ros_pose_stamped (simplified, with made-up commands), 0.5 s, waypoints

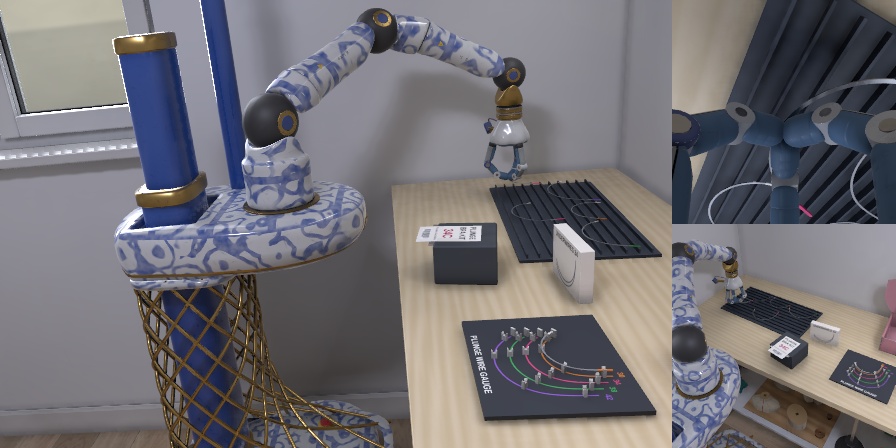R 572 269 50, 0 -1 -100, 99 -11 0, 0, tips 0 -9 133, 7 4 133, -6 5 133. Base. Camera 308 -1174 480, -11 94 -33, 99 8 -10
pose: {position: {x: 0.5721, y: 0.2689, z: 0.0504}, orientation: {x: 0.744, y: 0.668, z: -0.002, w: 0.002}}
gripper: {position: 0.0002}
thumb: {thumb_x: 0.0000, thumb_y: -0.0087, thumb_z: 0.1329}
index: {index_x: 0.0067, index_y: 0.0041, index_z: 0.1327}
middle: {middle_x: -0.0064, middle_y: 0.0045, middle_z: 0.1331}
base: {forward: 0.0000, left: 0.0000, turn_left: 0.000}

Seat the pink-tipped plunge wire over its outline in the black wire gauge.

pose: {position: {x: 0.5610, y: 0.1971, z: 0.1222}, orientation: {x: 0.726, y: 0.677, z: 0.113, w: 0.045}}
gripper: {position: 0.0000}
thumb: {thumb_x: 0.0000, thumb_y: -0.0060, thumb_z: 0.1312}
index: {index_x: 0.0037, index_y: 0.0017, index_z: 0.1303}
middle: {middle_x: -0.0043, middle_y: 0.0024, middle_z: 0.1310}
base: {forward: -0.0001, left: 0.0000, turn_left: 0.000}
